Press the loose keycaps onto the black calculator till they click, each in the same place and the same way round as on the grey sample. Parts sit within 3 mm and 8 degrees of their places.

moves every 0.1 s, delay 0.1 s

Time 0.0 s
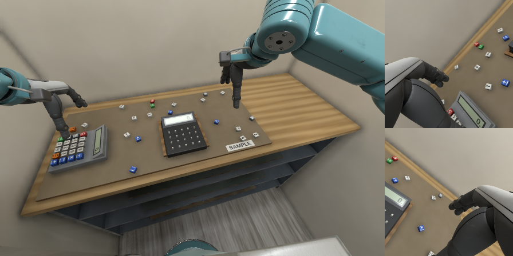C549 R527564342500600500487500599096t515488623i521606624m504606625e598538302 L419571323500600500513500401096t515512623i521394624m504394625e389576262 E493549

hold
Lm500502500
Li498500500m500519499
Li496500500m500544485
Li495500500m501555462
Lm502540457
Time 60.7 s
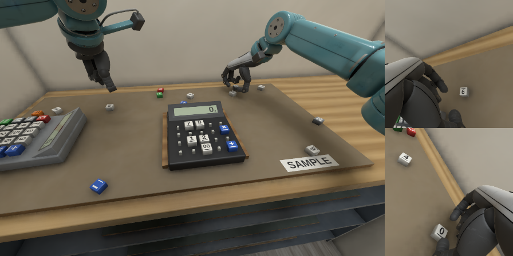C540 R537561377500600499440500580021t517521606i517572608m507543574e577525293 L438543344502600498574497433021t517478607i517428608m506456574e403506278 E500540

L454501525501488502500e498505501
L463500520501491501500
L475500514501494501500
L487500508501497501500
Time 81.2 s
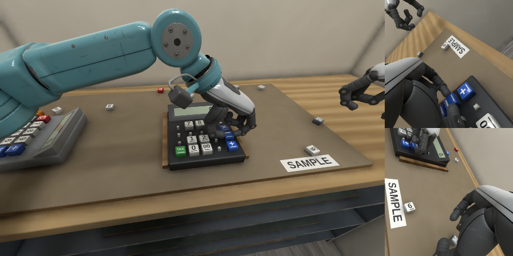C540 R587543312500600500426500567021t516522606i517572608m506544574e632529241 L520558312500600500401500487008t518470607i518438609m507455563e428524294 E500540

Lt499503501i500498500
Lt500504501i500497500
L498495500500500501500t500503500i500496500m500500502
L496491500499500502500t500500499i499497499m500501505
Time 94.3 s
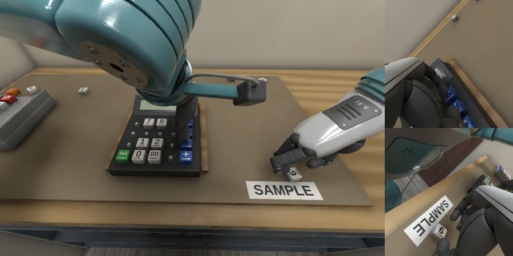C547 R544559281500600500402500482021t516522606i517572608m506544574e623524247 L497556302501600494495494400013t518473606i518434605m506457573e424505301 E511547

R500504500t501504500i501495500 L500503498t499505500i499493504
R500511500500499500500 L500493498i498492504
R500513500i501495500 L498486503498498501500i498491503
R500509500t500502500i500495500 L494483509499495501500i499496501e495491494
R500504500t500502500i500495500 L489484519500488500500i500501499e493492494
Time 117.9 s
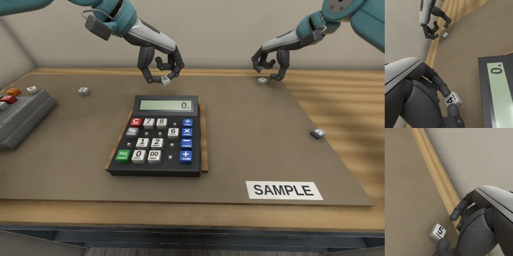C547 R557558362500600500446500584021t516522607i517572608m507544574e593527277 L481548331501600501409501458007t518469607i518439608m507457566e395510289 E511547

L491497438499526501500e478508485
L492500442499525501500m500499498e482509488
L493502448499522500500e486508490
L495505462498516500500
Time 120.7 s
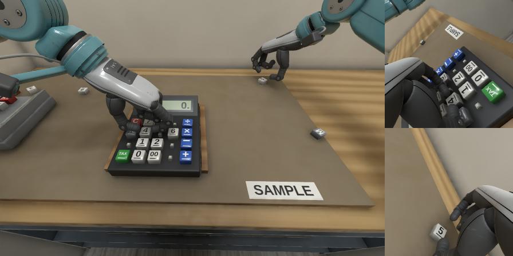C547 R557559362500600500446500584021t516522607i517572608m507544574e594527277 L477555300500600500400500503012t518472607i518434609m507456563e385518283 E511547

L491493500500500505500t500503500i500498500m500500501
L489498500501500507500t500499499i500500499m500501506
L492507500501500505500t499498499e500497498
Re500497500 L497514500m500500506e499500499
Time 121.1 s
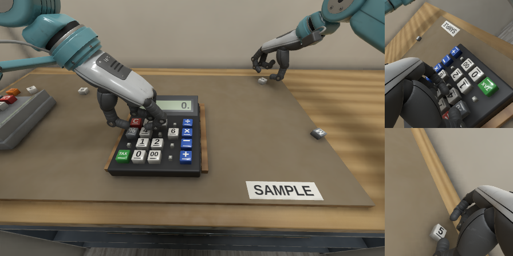C547 R557558361500600500446500584021t516522607i517572608m507544574e594527277 L473554300492600501400492503014t518474607i518433608m507457568e385516283 E511547

L499511500m500500506
Lt500499500i499499502
Li499499503
L498508500
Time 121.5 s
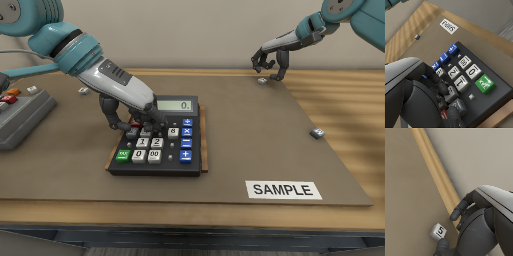C547 R557559362500600500446500584021t516522607i517572608m507544574e593527277 L473556300493600501400493503012t517473606i518434605m507457573e385516282 E511547

Li499499504
R499504500t501504500i501495500 L498502500t499506501i498492504
R499511501500499500500 L498493500i498491505
R500513501i500495500 L496486503499498502500t499504500i498490504m500500501
R500508500t500502499i500495500 L492483508500493501500i499495501
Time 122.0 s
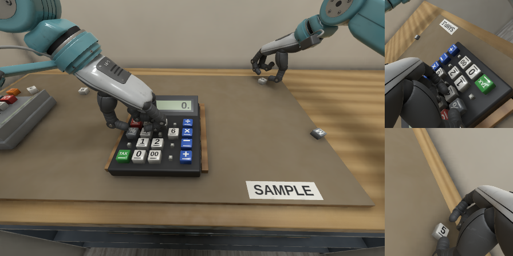C547 R556562362500600500445500584016t517525607i518567608m507544574e594529276 L472553300492600500400492503021t517478607i516427610m507457573e385515282 E511547

R500504499t500502499i500495500 L481484516500485500500i500501498
Rt500502500i500495500 L469488527500475499500i501504498
Rt500503500i500495500 L459492536501467498500i501503498
Rt501504500i501495500 L454496540501462498500
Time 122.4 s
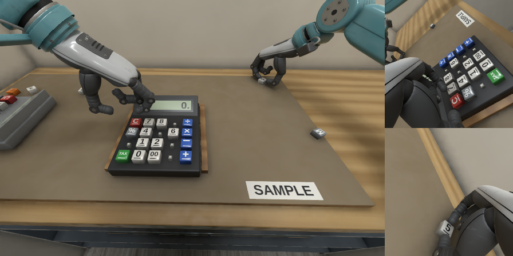C547 R556563362500600500445500584010t517528606i518562608m507544574e595529276 L463548309493600498403493476021t516478607i516427608m507457574e379518275 E511547

Rt500499500i500499500 L452499541501460498500e484510478
Rt500501499i500498498m500500499 L451500542502460499500e488511484
Rt500503498i501496497m500500497 L451501542502460499500
R500499500i501497498 L451503542502459499500
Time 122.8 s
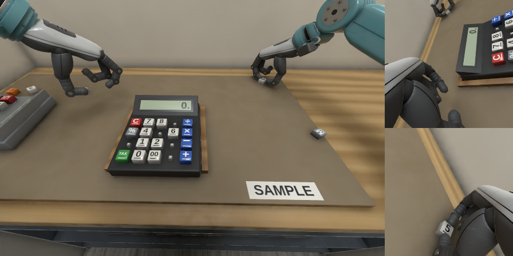C547 R556563361500600500445500584009t517528606i518560608m507544573e595529276 L442547326498600497432496427021t516478607i517428608m507457574e373523268 E511547

R497495498t500504499i501496499m500500497 L453509540503460500500
R492487493500502500500i501495498m500500497 L456521538503463501500
R482477485500505500500m500500497 L464527531502470501500
R471467475500507500500m500500497 L476525521502480501500
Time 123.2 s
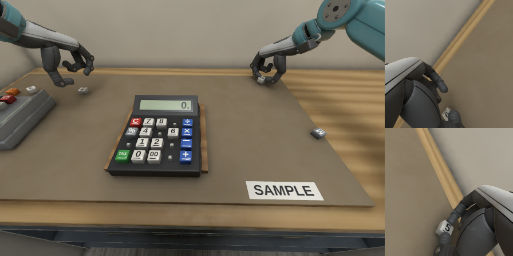C547 R554559359500600500447500585007t518530607i518561608m507544569e596526275 L423553342500600498481498402021t516478607i517428608m507457574e372526267 E511547

R461467467500509500500e504475492 L487517511502489501500
R456475462499510500500m500500497e501474492 L495508504
R454486460499511500500 L499503501500499500500
R454495459499511500500m500500497
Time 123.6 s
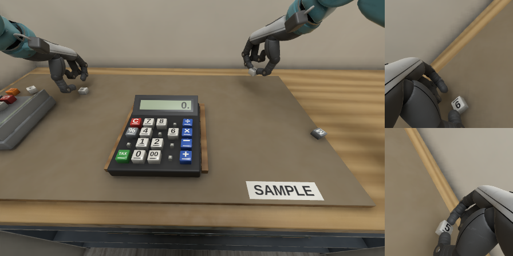C547 R537547345501600500459500591007t518531607i518561608m507544565e596516272 L418558347500600500495500400021t516478607i517428608m507457574e372528267 E511547

R453499460500511501500
R453500460500511501500
R453500460499511501500m500501499e475480505
R453500460499511500500
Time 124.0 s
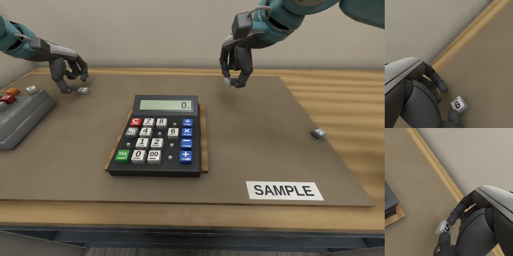C547 R518547328500600501474499597007t518531607i518561608m507544563e589509274 L418559346500600500496500400021t516478607i517428608m507457574e372527267 E511547

R453500460499512500500
R453500459500512500500
R455500461500511501500
R458501463499510501500e454484500
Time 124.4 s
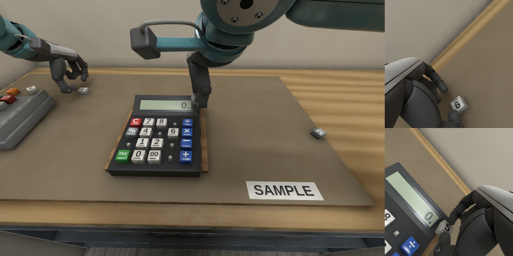C547 R498547310501600501491499600008t518531607i518561608m507545563e571501276 L418559347500600500496500400021t516478607i517428608m507457574e372528267 E511547

R465503471499508500500e460483495
R476505480500505500500e471484492
R487505489e484487492
Re494495497
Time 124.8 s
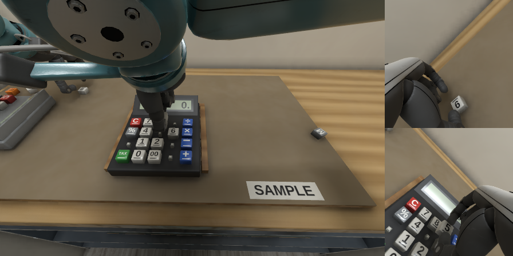C547 R485548299501600500501500600008t518531607i518561608m507545563e558494273 L418558346500600500495500400021t516478607i517428608m507457574e372527267 E511547

R500501499499500500500
hold
hold
R500507500
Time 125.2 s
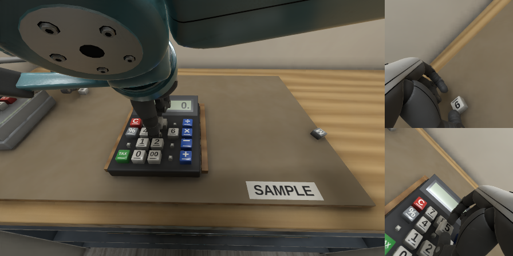C547 R485549299500600500501500600008t518531607i518561608m507545563e558495273 L418559347500600500495500400021t516478607i517428608m507457574e372527267 E511547

R500514500500498500500
R500515500
R500510500
R500507499
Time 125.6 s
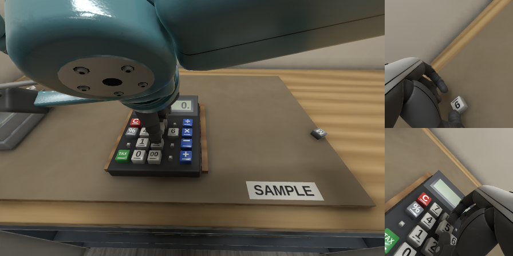C547 R485554299500600500499500600008t518531607i518561608m507545563e558497275 L418559347500600500495500400021t516478607i517428608m507457574e372528267 E511547

R500506500
hold
R500502500500500500500
hold
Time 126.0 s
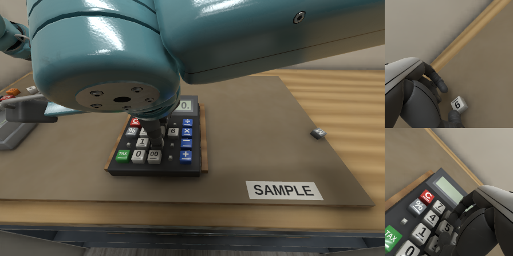C547 R485555299500600500499500600008t518530607i519561608m507545563e558498275 L418559347500600500495500400021t516478607i517428608m507457574e372528267 E511547

hold
R500503500t500502499i500496499
R500504500t500501500i500499500
Rt500499500i500501500
Rt500498500
Rt500497500i500502500
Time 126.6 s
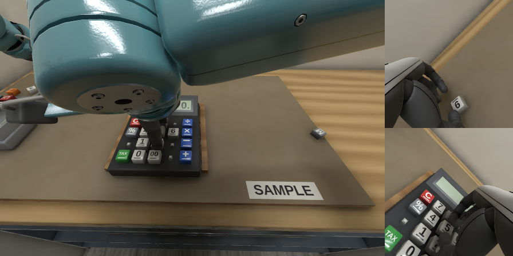C547 R484555299500600500499500600008t518530607i518561607m507545563e558498275 L418559347500600500495500400021t516478607i517428608m507457574e372528267 E511547

R500503500t500496501i500503501
R500498499499500500500t500496501i500505501
R500494496498500500500t499496501i499505501
R500494492495500500500i499505501m500500501
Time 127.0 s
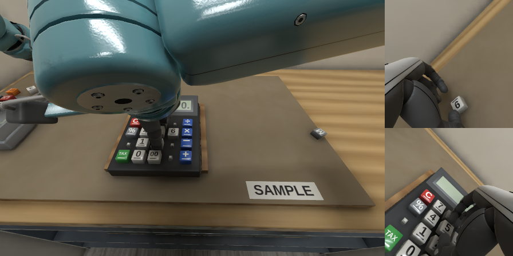C547 R484555298500600499499501600013t518526607i519565608m507545563e558497275 L418559347500600500495500400021t516478607i517428608m507457574e372528267 E511547

R500498489492500500500t500501500i499501500m500499505
R500507492m500499506e498502501
R500514497m500500506e498502501
R500512498m499500506
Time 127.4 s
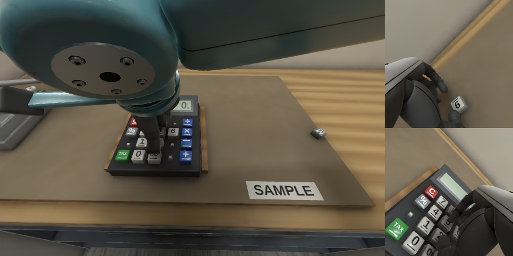C547 R484555295500600492500508600014t518526607i518567607m507544568e558497275 L418558346500600500495500400021t516478607i517428608m507457574e372528267 E511547

hold
R500509498498500499500i500500503
Rm500500501
Ri500500504
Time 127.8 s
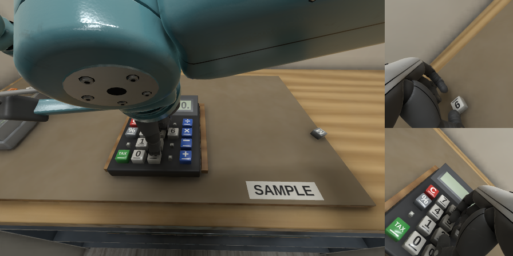C547 R484555295499600493500507600013t518527607i518566605m506544573e558497275 L418558346500600500495500400021t516478607i517428608m507457574e372528267 E511547

R500503498t499494501i499507504m500500501 L500504501t501496500i500505500
R500494498t498493501i498508504 L500511501
R504487499498497499500t499496499i498509503m500500501 L500513500i501505500
R511483501500492499500i499505501 L500509500t501498500i501505500
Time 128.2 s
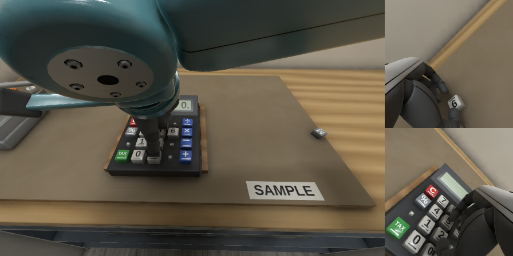C547 R485552294500600492498508600023t516521607i516574609m506544574e559496274 L418562346500600499496499400015t517474607i517433608m507457574e372528267 E511547

R525484503500484500500i500499499 Lt500498500i500505500
R540487505501474500500 L500501500t500498500i500505500
R554491508501465500500i501497498 Lt500497500i500505500
R560496508501460501500e581535485 Lt500496500i500505500
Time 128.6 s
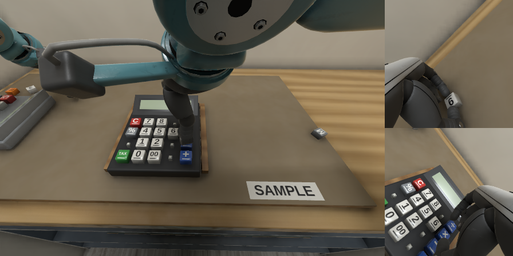C547 R501547297503600494464507593022t517521606i516573608m506544574e582502273 L418563346500600500495500400009t517472607i518438608m507457574e372529266 E511547

R563500508501458501500e576541477 Lt500497500i500501500
R564501508501457501500e564544473 Lt500499499i500502499m500500499
R564500509501457501500 Lt501497498i501504498m500500497
R564500509501457501500 L500500501
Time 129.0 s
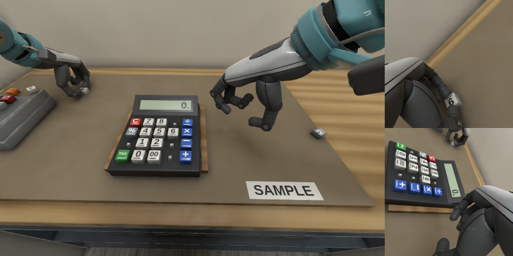C547 R527547300503600498416504554021t517521606i517572607m506544574e610520263 L418563347500600500495500400007t517470607i518439608m507457573e371529267 E511547

R564501508501457501500 L502495499500503500500t501496498i501506497m500500497
R564503508500457501500 L507487497500508500500t500496498m500500497
R561509507499458501500 L514477493500517500500m500500497
R557520506499461501500e500514502 L523468488500528500500m500500497
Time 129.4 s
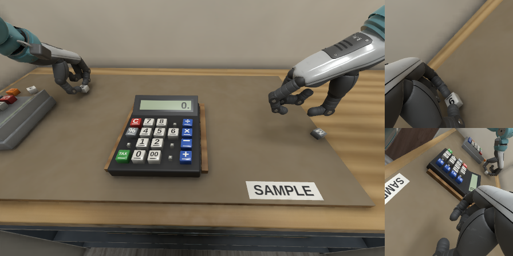C547 R554548304501600501400501496021t517521606i517572607m506544574e617531258 L421558345500600500483500402007t518470607i518439608m507457569e372528267 E511547

R546526505499468500500 L530468484500537500500
R532525503499478499500 L535475481500543500500m500500497
R517517502499487499500 L537486480500545500500e509489511
R506508501 L537495480499546499500m500500497
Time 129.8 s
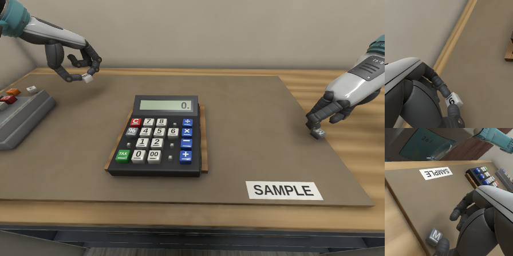C547 R569558305499600500407499462021t517521606i517572607m506544574e616536258 L435547338499600500431500428007t518470607i518439608m507457566e374524270 E511547

L537499479499546499500
L538501479499546499500
L538501480500546500500m500499499e521492525
L538501479500546500500e525492529
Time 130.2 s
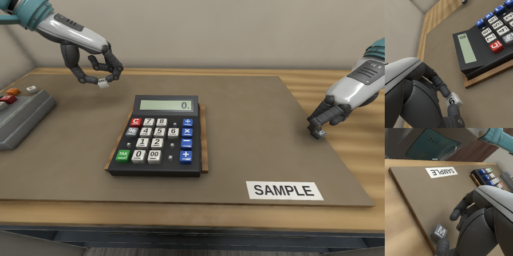C547 R569558305500600500408500461021t517521606i517572607m506544574e616536259 L451547329500600501401500487007t518470607i518439608m507456564e381521279 E511547

L537500479499546500500e531492531
L537500479499546500500e536493532
L537501479500545500500e540493531
L538501479500545500500e546495531
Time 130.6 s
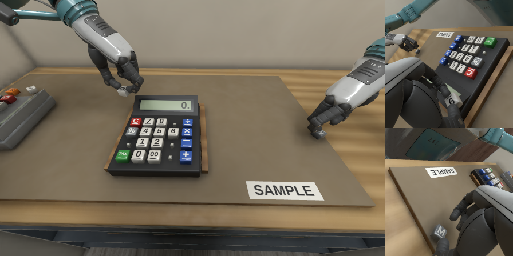C547 R569558305500600500408500461021t517521606i517572607m506544574e616536259 L467547320500600500415500552007t518470607i518439608m507456563e396517293 E511547

L537500478499545500500e549497528
L537500478499546500500e554497525
L535501479500544500500e555496520
L533502481500541500500e554497515
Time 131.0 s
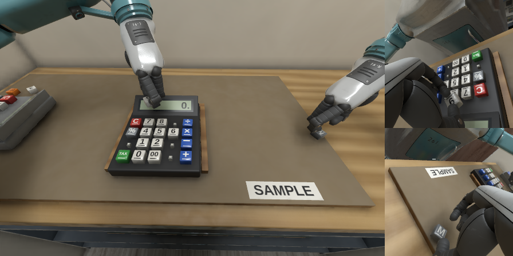C547 R569558305500600500408500461021t517521606i517572607m506544574e616536259 L483547310500600500465500594007t518470607i518439608m507456563e418516303 E511547

L526503484500533500500e545499510
L518505489500522500500e529501505
L509505494500512500500
L503503498
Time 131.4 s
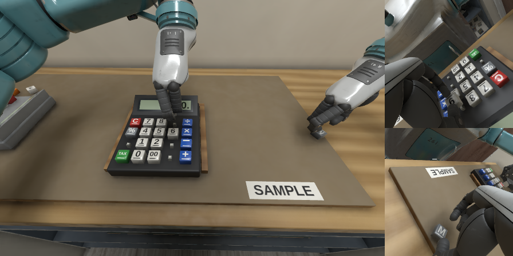C547 R569558305500600500408500461021t517521606i517572607m506544574e616536259 L491548305500600500501500600007t518470607i518439608m507456563e432516306 E511547

hold
hold
L501507500501502500500
L502513500501504500500t498497497m500499499
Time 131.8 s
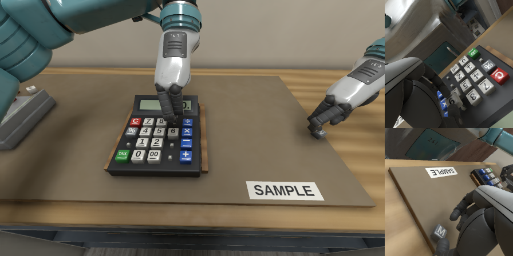C547 R569558305500600500408500461021t517521606i517572607m506544574e616536259 L491549305500600500503500600007t518470607i518439608m507456563e432516306 E511547

L502513500501503500500
L500509500
L499507500
L500506500
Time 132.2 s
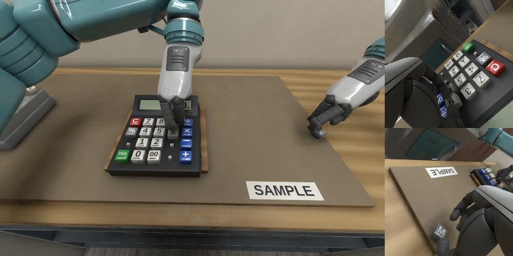C547 R569558305500600500408500461021t517521606i517572607m506544574e616536259 L492554305500600501505499600008t517469607i518439608m507455562e432519307 E511547

hold
hold
hold
L500497500
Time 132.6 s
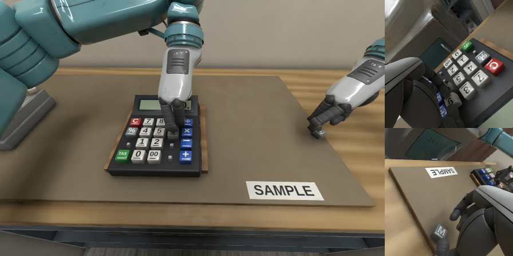C547 R569558305500600500408500461021t517521606i517572607m506544574e616536259 L492554305500600501505499600008t517469606i518439608m507455562e432519307 E511547

L500492500
L500488500
L500488499
L500492500
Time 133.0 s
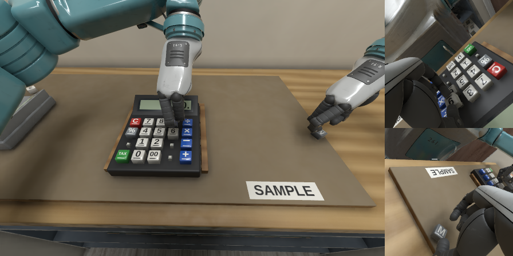C547 R569558305500600500408500461021t517521606i517572607m506544574e616536259 L492550305500600501505499600008t517469606i518439608m507455562e433517307 E511547

L500497500
hold
hold
L500502499499498500500
L500504498499496500500e495499499
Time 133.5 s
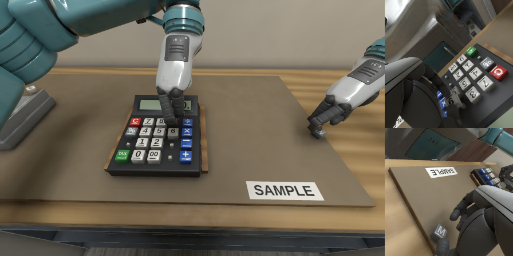C547 R569558305500600500408500461021t517521606i517572607m506544574e616536259 L492549305500600501505499600008t517469607i518439608m507455562e433517307 E511547

L500508498
L500509499
L500510500
L500508500
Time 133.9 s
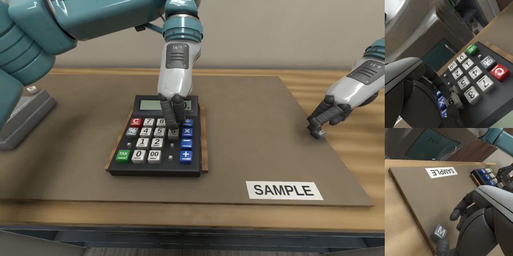C547 R569559305500600500408500461021t517521606i517572607m506544574e616536259 L492553305500600500502500600008t517469607i518439608m507455562e432519307 E511547

L500507500
L500506500
hold
L499504501t501498500
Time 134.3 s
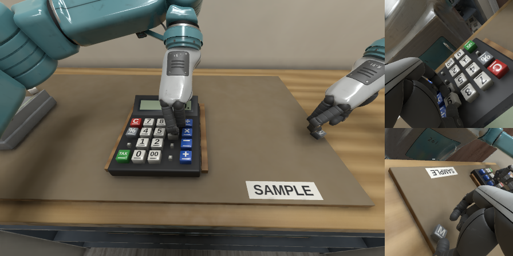C547 R569559305500600500408500461021t517521606i517572607m506544574e616536259 L492555305500600500502500600008t516469606i518438608m507455562e431520307 E511547

hold
hold
R500500501 L499499501
L499493501
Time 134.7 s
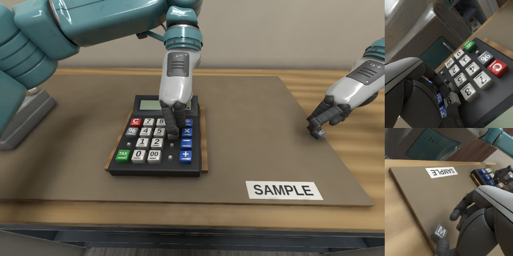C547 R569559305500600500408500461021t517521606i517572607m506544574e616536259 L492555304500600500502500600008t517469607i518438608m507455562e431519307 E511547

L500489501
L500488500
L500492500
L500497500
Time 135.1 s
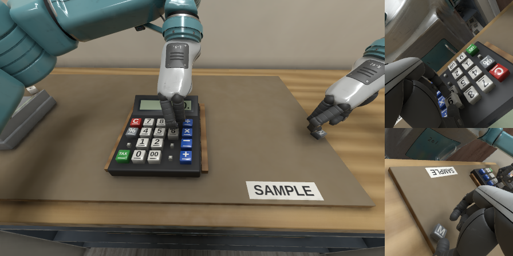C547 R569558305500600500408500461021t517521606i517572607m506544574e616536259 L492551305500600501502499600008t517470607i518439608m507455562e432518307 E511547

hold
hold
L501506499e499500500
L501511498e499503501
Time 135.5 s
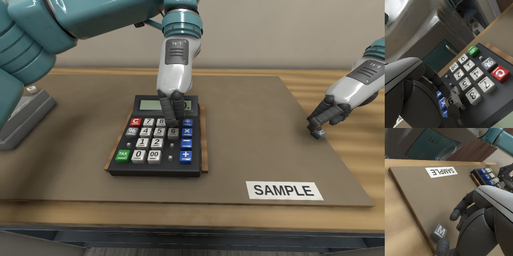C547 R569558305500600500408500461021t517521606i517572607m506544574e616536259 L492551305500600500502500600008t517470607i518439608m507455562e432518307 E511547

L501511499e498505501
L500509500e499504501
L500507500e500503501
L500506500e500503501
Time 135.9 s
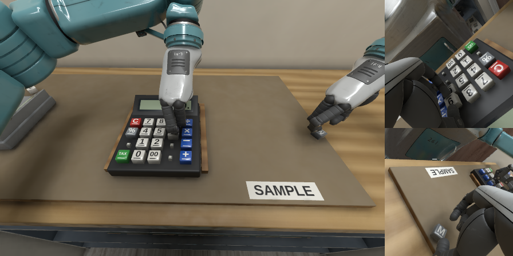C547 R569558305500600500408500461021t517521606i517572607m506544574e616536259 L492555304500600500502500600008t517470607i518439608m507455562e432519307 E511547

L499506501e500503501
L499505501e498502500
hold
hold
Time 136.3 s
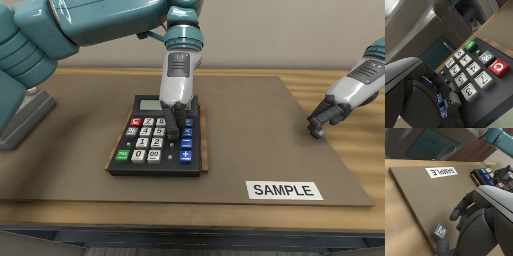C547 R569558305500600500408500461021t517521606i517572607m506544574e616536259 L492555304500600500502500600008t517470607i518439607m507455562e431519307 E511547

L499500501
L499495501
L499490501
L500488500
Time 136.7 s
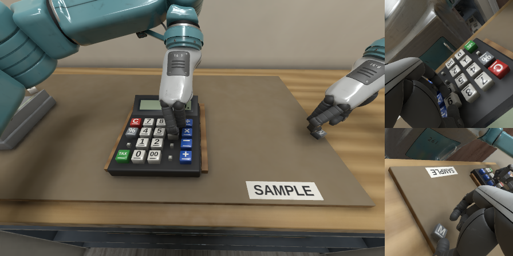C547 R569558305500600500408500461021t517521606i517572607m506544574e616536259 L492554304500600500502500600008t517470607i518439608m507455562e432518307 E511547

L500492499
hold
Lt500496497
hold
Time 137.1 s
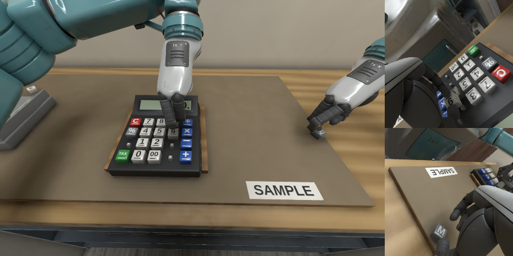C547 R569558305500600500408500461021t517521606i517572607m506544574e616536259 L492551304500600500502500600008t517470607i518439608m507455562e432518307 E511547

hold
L501505500499501500500
L501510500
L500511500499501500500
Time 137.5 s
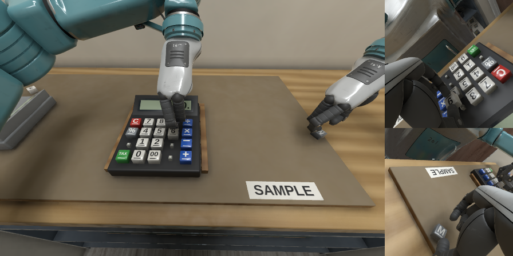C547 R569558305500600500408500461021t517521606i517572607m506544574e616536259 L492552304500600500503500600008t517470607i518439608m507455562e432519307 E511547

L500508500
L500507500
L500506500
L499506501
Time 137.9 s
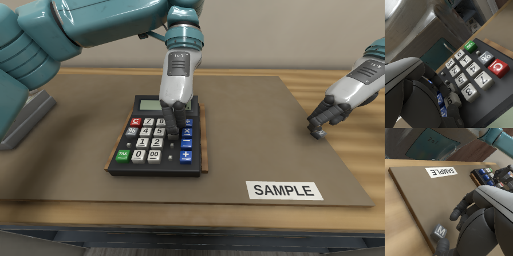C547 R569558305500600500408500461021t517521606i517572607m506544574e616536259 L492555304500600499503501600008t517470607i518439608m507455562e432520307 E511547

Le499499500
hold
hold
hold
